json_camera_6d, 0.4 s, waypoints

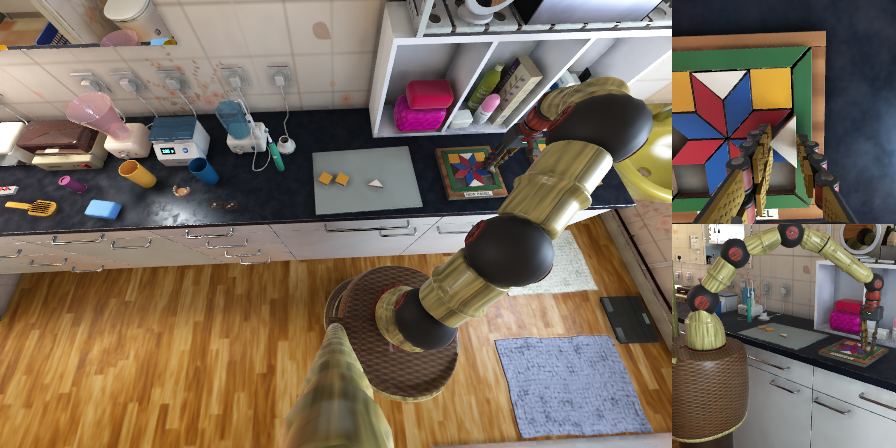R 629 -244 899, 0 36 93, 100 -7 2, 26. Camera 813, 0 -36 -93
{"arm": {"position": [0.629, -0.244, 0.899], "rotation": [-0.072, -0.931, 0.358, 0.997, -0.068, 0.022], "gripper": 0.026}}

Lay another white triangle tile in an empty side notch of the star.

{"arm": {"position": [0.628, -0.240, 0.909], "rotation": [-0.071, -0.931, 0.357, 0.997, -0.068, 0.022], "gripper": 0.022}}
